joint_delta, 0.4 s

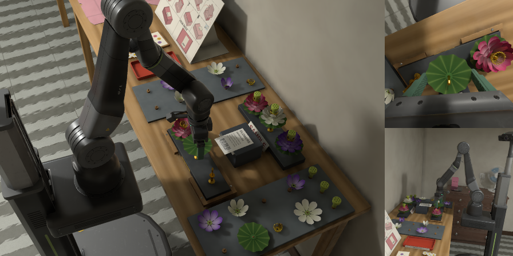R joints -10 29 115 0 35 20, 401 -7 899, 0 0 -100, 17 98 0, 97. Torso joints 466. Base. Camera 65 -868 2060, 23 61 -76, 94 -34 0

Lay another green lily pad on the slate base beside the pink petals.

R499510502500488501513 B500500500
